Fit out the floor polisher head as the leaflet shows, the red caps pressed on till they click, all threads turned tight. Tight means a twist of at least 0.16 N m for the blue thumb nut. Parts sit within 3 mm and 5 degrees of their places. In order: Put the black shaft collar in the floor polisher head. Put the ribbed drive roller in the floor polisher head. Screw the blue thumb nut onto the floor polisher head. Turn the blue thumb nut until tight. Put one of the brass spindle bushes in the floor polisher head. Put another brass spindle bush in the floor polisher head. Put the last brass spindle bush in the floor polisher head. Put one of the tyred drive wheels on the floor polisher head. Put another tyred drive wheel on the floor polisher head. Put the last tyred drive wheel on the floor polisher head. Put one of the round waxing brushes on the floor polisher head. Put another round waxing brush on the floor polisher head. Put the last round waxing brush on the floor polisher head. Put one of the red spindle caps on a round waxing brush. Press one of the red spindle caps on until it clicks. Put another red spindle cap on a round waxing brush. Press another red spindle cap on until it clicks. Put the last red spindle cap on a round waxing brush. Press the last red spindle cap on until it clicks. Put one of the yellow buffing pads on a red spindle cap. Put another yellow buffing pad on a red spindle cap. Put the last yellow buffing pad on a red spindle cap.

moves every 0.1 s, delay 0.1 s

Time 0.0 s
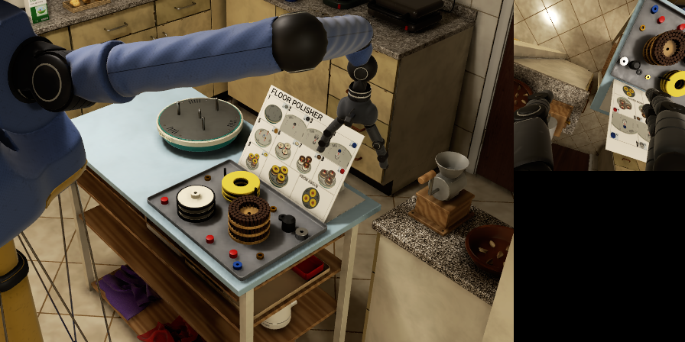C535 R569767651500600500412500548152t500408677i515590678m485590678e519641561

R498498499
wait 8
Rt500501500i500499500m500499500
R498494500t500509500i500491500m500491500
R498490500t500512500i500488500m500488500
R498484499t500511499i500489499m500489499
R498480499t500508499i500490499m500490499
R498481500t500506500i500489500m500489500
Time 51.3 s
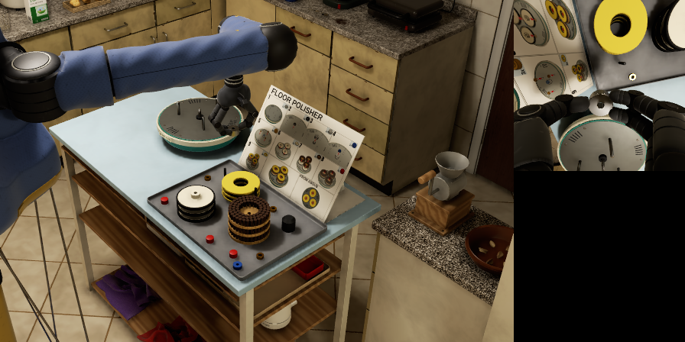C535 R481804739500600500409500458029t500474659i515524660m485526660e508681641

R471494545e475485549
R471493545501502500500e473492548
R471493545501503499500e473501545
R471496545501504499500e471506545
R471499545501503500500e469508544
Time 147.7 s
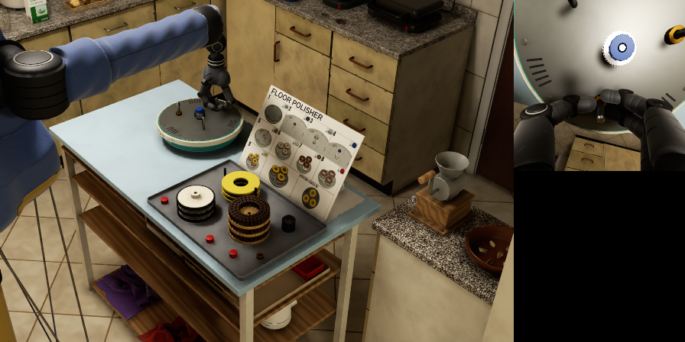C535 R464823804500600500418500557007t500483659i515510661m485515660e460697702

Rt500501500i500499500m500498499
R499498499t500499500i500501500m500501500
Rt500498500i500503500m500503500
R498497499t500496500i500505500m500504500
R498496499t500494500i500509500m500506500
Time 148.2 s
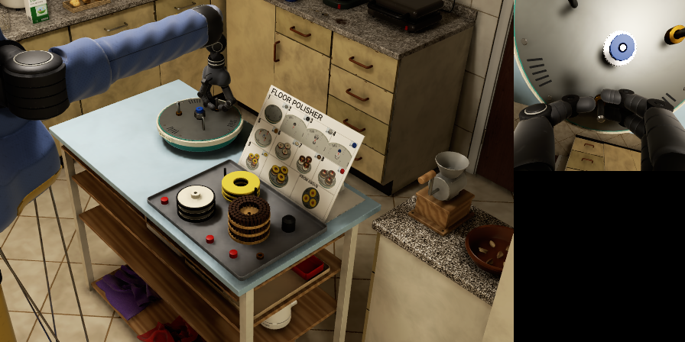C535 R465823804500600499418500557010t500482659i515512660m485517660e460697702

R499495499t500494500i500510500m500505500
R499491499
R499486499t500499500
R499478499
R499471497e501484500
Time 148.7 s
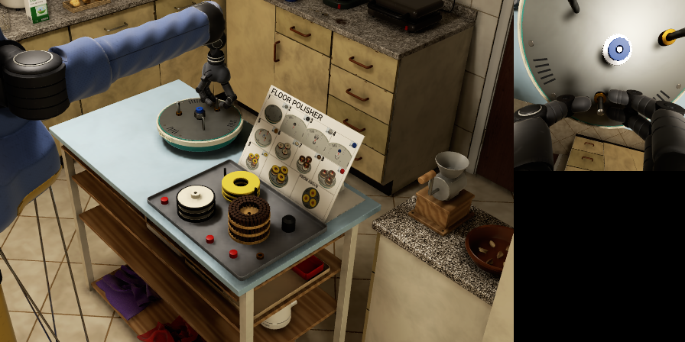C535 R465819804500600500418500557024t500476659i515522661m485522661e461695702

R500465490500499500500e510478494
R502466480e520479486
R507476466500496500500e531482474
R510487453499492501500
R511494446499491501500
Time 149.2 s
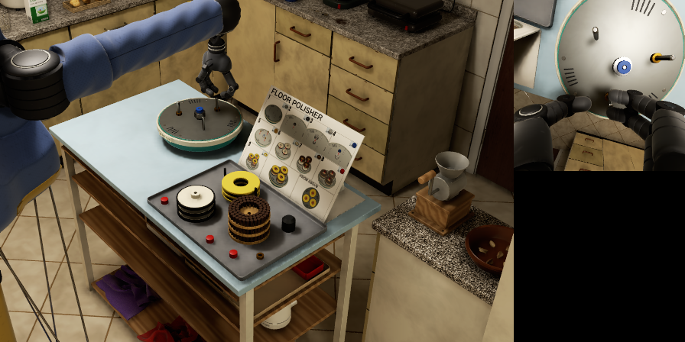C535 R467804793501600501415501553024t500476659i515523661m485522661e473682692

R511496446500491501500
R510499447499491500500
R510500447499491500500
R510500447499490501500e526495460
R511500446499491501500e525495458
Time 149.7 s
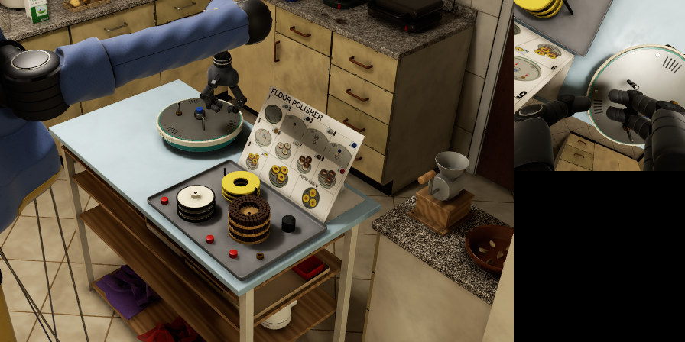C535 R474804765501600501407501537024t500476659i515523661m485522661e494678668

R511500446499491501500e524497456
R511501446499491501500e521499457
R511501446499491500500e520498455
R510500447499491500500e518500455
R510500447499491500500e516500455
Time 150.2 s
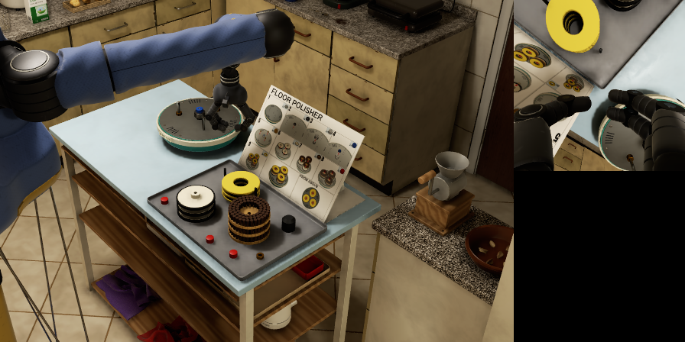C535 R481804736501600501402500520024t500476659i515523661m485522661e507675643

R510501447499491500500e514499454
R511500447500491500500
R511500447499491501500
R511500447499491501500
R511500448499491500500
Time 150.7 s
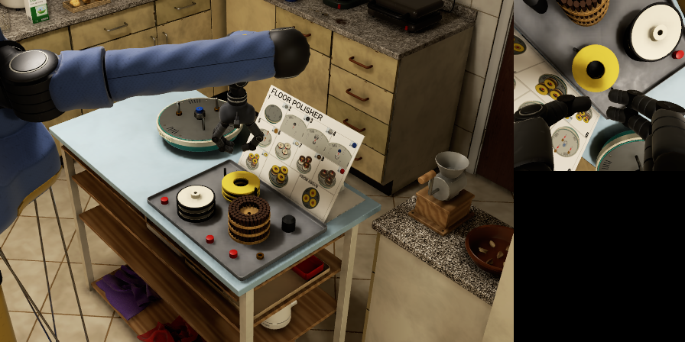C535 R487805707500600501400500503024t500476659i515523661m485522661e515674616

R510500447500491500500e504502449
R510500447500491500500
R510500447499491500500
R510500447499491500500
R511500448500491500500
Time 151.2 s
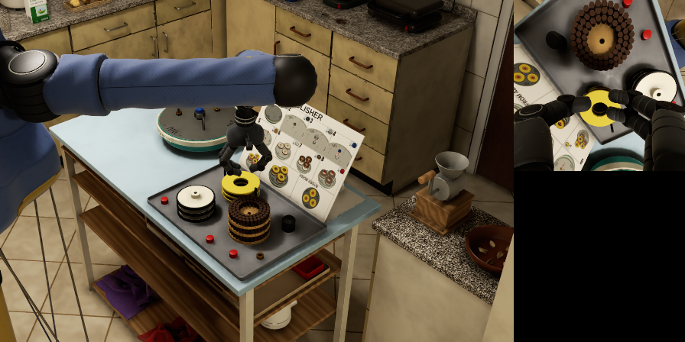C535 R494806678500600501401500486024t500476659i515523661m485522661e518676585

R511501448500491500500
R510503448499491500500
R510505448499491500500
R510509449499491500500
R510514450500491500500
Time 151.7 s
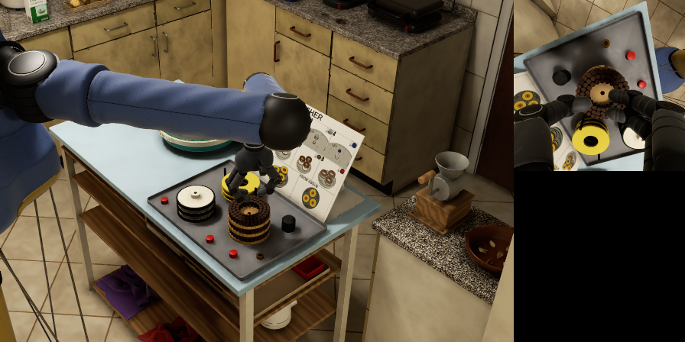C535 R501809649500600501405500469024t500476659i515523661m485522661e513682553

R509522454500491499500
R508529459500492499500
R506534468500494500500
R504537478500496500500
R502534487
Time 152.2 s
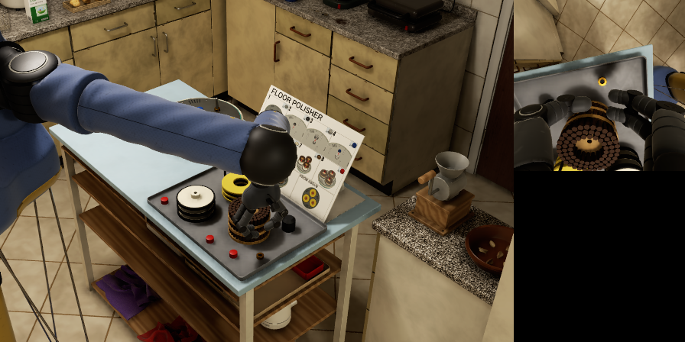C535 R506824628499600501411500455024t500476659i515523661m485522661e506688532

R500529494
R498522497
R498515499
R499509499
R499505499
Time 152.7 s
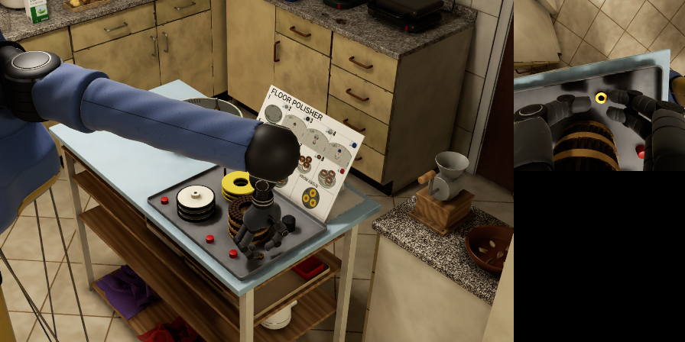C535 R507838625500600500411500454024t500476659i515523661m485522661e507689536

R498502500
hold
R499499500
hold
hold
R498498500
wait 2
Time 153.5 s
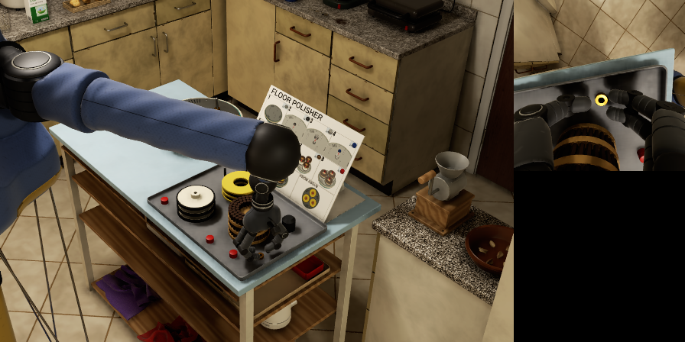C535 R507839625500600501411500455024t500476659i515523661m485522661e508690537

hold
R499498501
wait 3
R498500499
R497502499
R497503499
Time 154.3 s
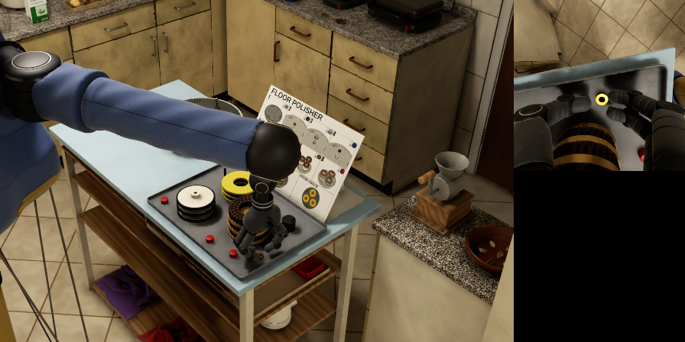C535 R507840626500600501411500455024t500476659i515523661m485522661e508690537

R498503499499500500500
R498502499e500503501
R498500499e499504498
R498499498
hold
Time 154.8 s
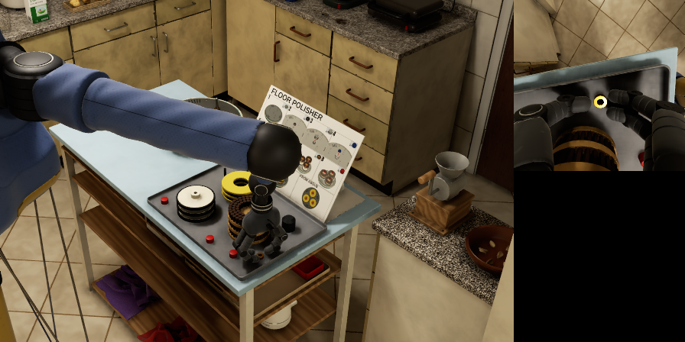C535 R506842625500600500411500455024t500476659i515523661m485522661e508691538

hold
hold
Rt500506500i500494500m500494500
R499499499
Rt500505500i500494500m500494500
Rt500503500i500494500m500494500
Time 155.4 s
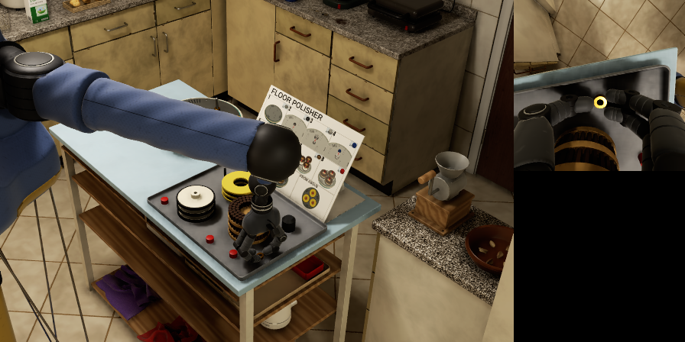C535 R506842625500600500411500455014t500481659i515518661m485518661e508691538

Rt500503500i500494500m500494500
Rt500503499i500494499m500494499
Rt500499499i500499499m500498499
Rt500501498i500498498m500497498
Rt500503498i500497498m500496497
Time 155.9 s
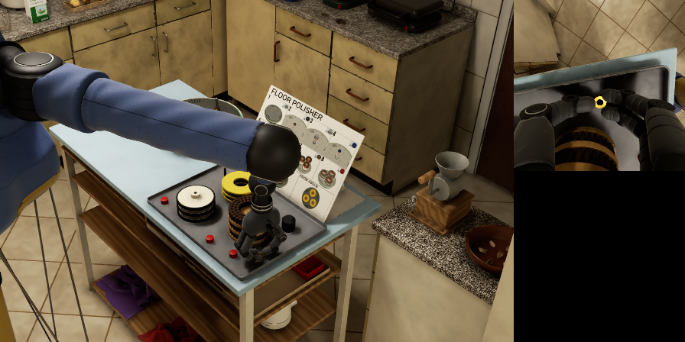C535 R506842625500600500411500455009t500482659i515513661m485514661e508691538

Rt500505498i500496498m500496497
hold
Rt500505498m500495497
R498498500
R498493500t500504498
R499487500
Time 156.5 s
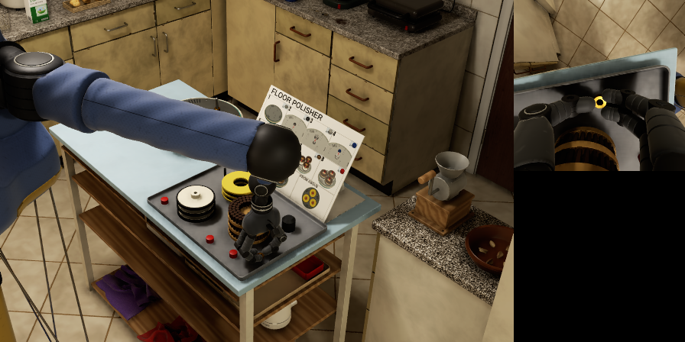C535 R506842625500600500411500455008t500482658i515513660m485514661e508691538

R499478500
R499470500
R498462501t500505498
R497457505
R493457516500501500500
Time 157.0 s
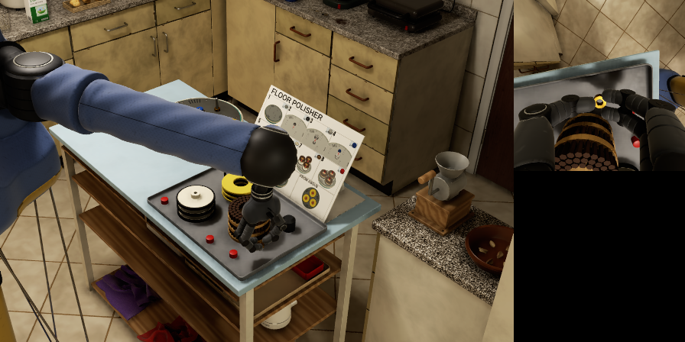C535 R506829625500600500411500454008t500482658i515513660m485513661e505689531

R489460528
R485467539499502500500
R484475545499503500500
R482483548499503500500e519495548
R481488549500503500500e517494552
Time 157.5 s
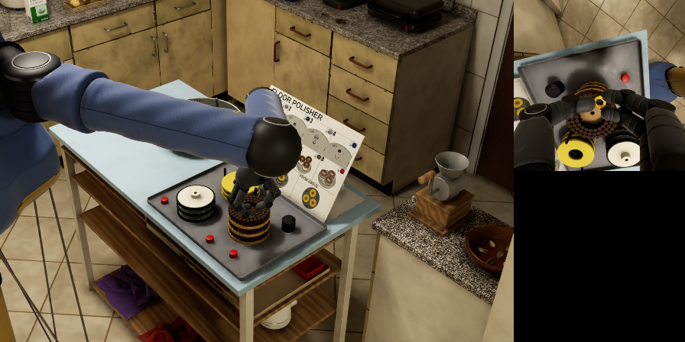C535 R500810641500600501410501457008t500483659i515513660m485513661e509687541

R481491549500503500500e515495554
R480494549500502500500e513496555
R480495550500502500500
R481495550500503500500
R481496549500503500500
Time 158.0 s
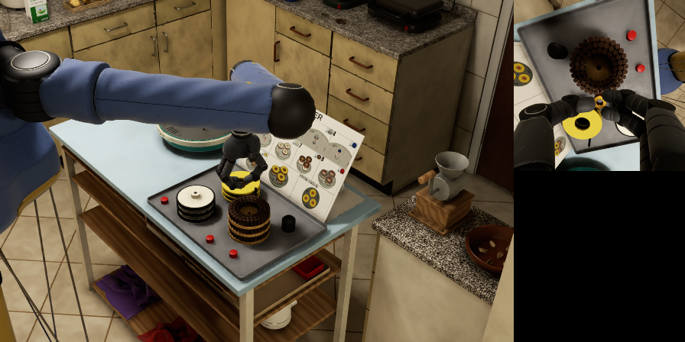C535 R491806668500600500407500462008t500483659i515513660m485513661e517684571

R481497549501503500500
R481496550501503500500e500498551
R481495549501502500500e499496552
R481495550500502500500e497498552
R480496550500503500500e495500551
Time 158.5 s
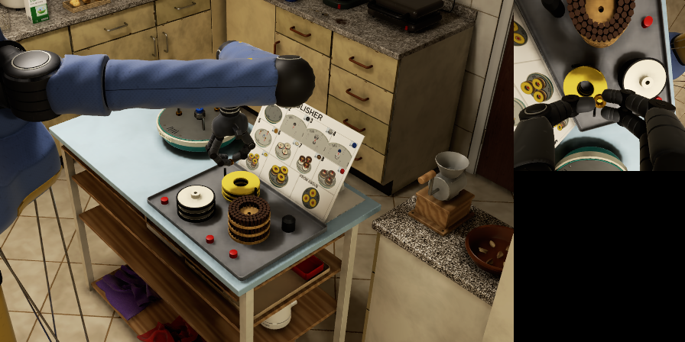C535 R481805696500600500406500467008t500483659i515513660m485513661e517683602

R480497549501503500500e492502548
R481495549501503500500e489502548
R481496549500503500500e489502549
R481496550501503499500e487501548
R481497549501502499500e483492549
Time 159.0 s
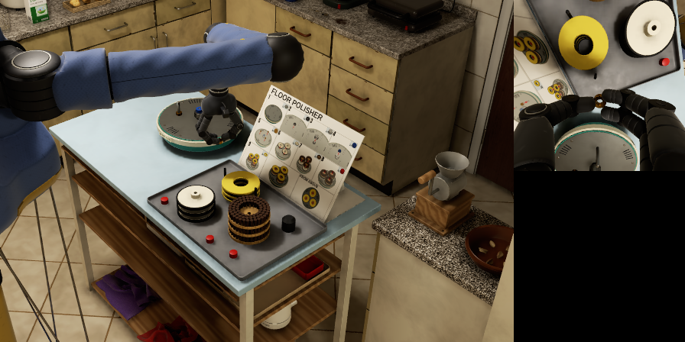C535 R471804723499600500404499472008t500483659i515513660m485513661e512683631

R481497549501502500500e480486549
R481496550501503500500e479492547
R481497548501503499500
R482498546501502499500
R483501542500502500500
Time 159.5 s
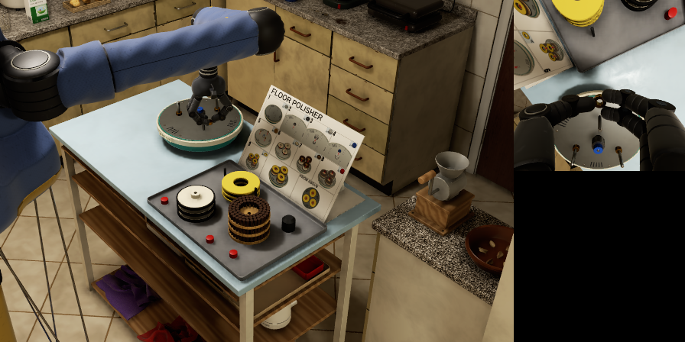C535 R461803751500600500403500477008t500483659i515513660m485513661e500679658

R486502535501502500500
R489504528501502499500
R492505520
R494505513
R496505506
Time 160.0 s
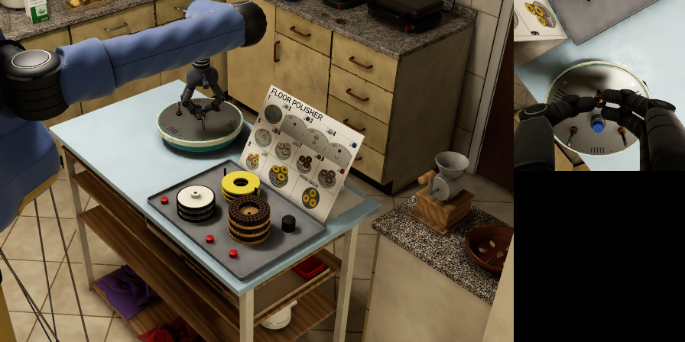C535 R455805769500600500402500481008t500483659i515513660m485513661e490682674

R497504501
R498502499
hold
R499499500
hold
